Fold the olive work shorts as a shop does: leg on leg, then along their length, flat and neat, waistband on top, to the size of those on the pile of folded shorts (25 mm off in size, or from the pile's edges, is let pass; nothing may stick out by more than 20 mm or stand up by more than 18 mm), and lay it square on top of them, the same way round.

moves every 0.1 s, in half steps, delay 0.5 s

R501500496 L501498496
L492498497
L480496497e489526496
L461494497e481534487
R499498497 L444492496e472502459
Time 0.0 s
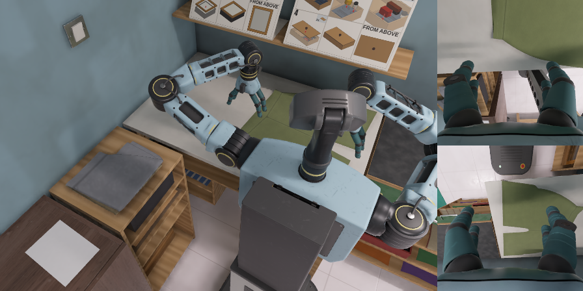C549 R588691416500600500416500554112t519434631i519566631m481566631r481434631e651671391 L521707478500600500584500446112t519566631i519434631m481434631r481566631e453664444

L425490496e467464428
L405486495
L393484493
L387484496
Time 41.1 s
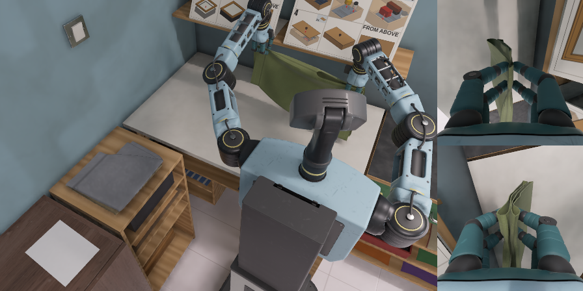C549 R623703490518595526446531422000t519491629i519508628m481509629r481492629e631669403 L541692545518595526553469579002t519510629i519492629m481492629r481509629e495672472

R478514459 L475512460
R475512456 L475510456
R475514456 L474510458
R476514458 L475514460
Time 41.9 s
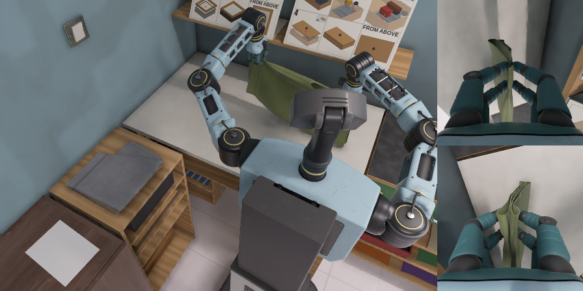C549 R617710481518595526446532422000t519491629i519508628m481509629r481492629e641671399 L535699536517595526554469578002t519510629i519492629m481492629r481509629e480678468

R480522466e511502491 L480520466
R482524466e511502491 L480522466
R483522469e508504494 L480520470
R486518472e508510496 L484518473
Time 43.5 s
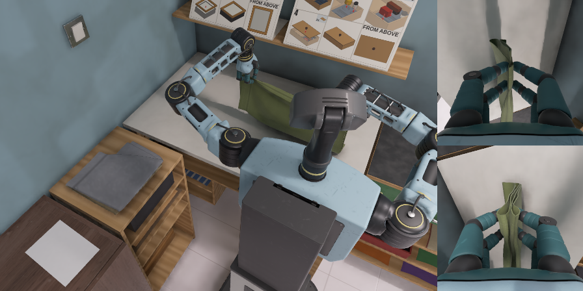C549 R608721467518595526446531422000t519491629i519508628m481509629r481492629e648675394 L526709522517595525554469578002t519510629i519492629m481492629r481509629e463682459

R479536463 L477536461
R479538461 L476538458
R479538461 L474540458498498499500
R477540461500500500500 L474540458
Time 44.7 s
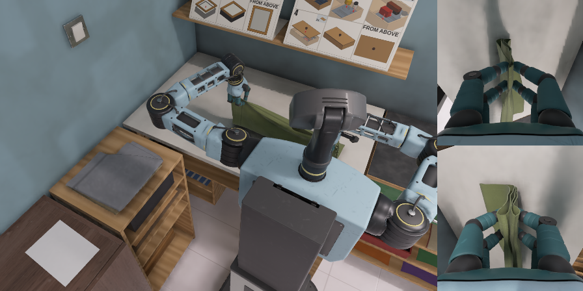C549 R599738452518594527447533422000t519491629i519508628m481509629r481492629e651683393 L515727505517595525553469579002t519510629i519492629m481492629r481509629e448682442

R490518480 L487518477
R494510487
L498504493
hold
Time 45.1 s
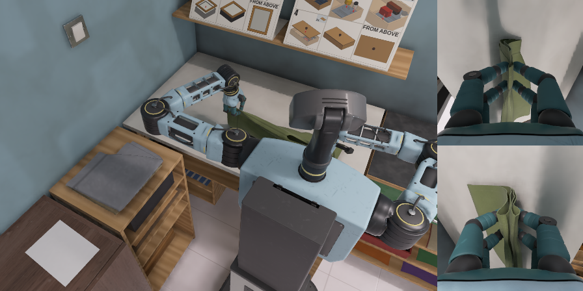C549 R595745446519594528447534422000t519491629i519508628m481509629r481492629e651686393 L511734499517595525553470579002t519510629i519492629m481492629r481509629e444681435

hold
R501498496
hold
R499500496 L497500495
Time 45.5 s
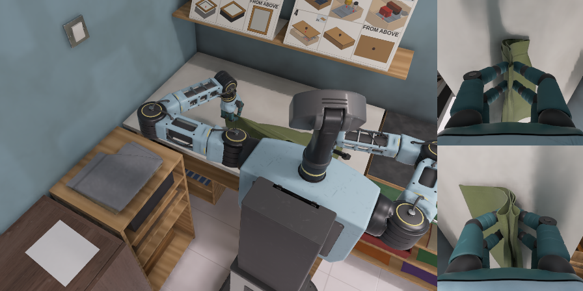C549 R593747444519594528447534422000t519491629i519508628m481509629r481492629e650687393 L510737496517596524553470579002t519510629i519492629m481492629r481509629e443681432

R498504493503500499500 L495504490
R495508490 L491510484
R492512485503500497500 L486516480
R491516482503500497500 L483522475
R490518480505500497500 L480526472499500502500
R490520480505500497500 L479530470
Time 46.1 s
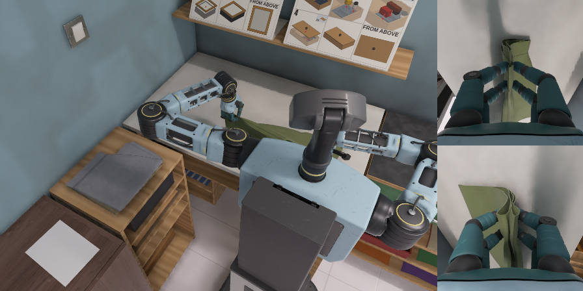C549 R593747444519594528447534422000t519491629i519508628m481509629r481492629e650687393 L509738496517596524553471579002t519510629i519492629m481492629r481509629e443681432

R488522479505500497500 L479532468497502501500
R488522479506500496500 L479532468
R488522479 L479532470
R488522479504502495500 L480534470
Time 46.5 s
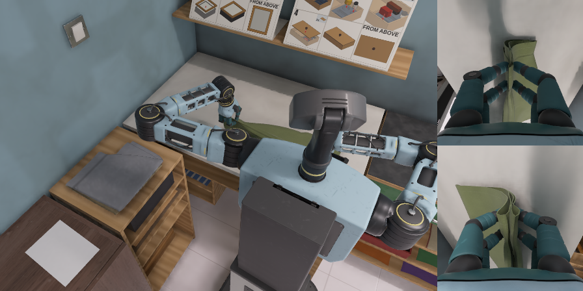C549 R592750441521593530448537423000t519491629i519508628m481509629r481492629e649688394 L506742492516596524553471579002t519510629i519492629m481492629r481509629e441680427

R490522480505502497500 L480534470499500502500
R490522480505500497500 L482534471
R490522480505500497500 L482536471
R488522479503500497500 L484536471
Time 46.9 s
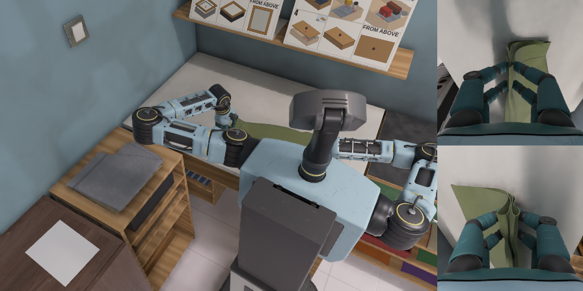C549 R589754438522592533449540424000t519491629i519508628m481509629r481492629e648690395 L503748487516596523554472579002t519510629i519492629m481492629r481509629e440678423

R488524479503500497500 L482538471497500501500
R490522480503500497500 L484534473e499500491
R491520482505500497500 L485532476e500502494
R494516485 L490526480e498502493
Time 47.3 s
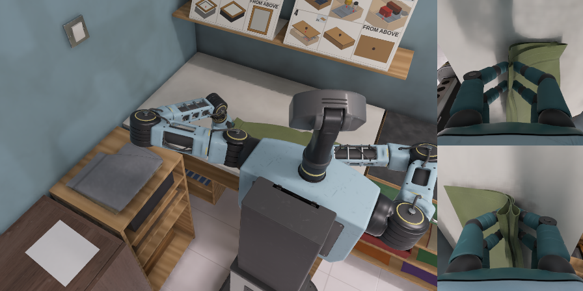C549 R587758435524590536449543426000t519491629i519508628m481509629r481492629e646693396 L500754482515596523555472579002t519510629i519492629m481492629r481509629e439677419

R496512488503500499500 L492520485
L495510490
hold
R499500496
